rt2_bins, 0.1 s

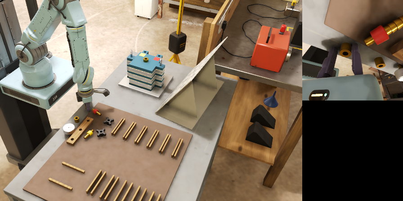R 386 -58 14, 0 0 -100, 71 -71 0, 35. Base. Camera 1027 -869 962, -28 69 -66, 91 40 4

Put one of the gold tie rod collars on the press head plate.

0 128 128 128 128 128 128 255 128 128 128
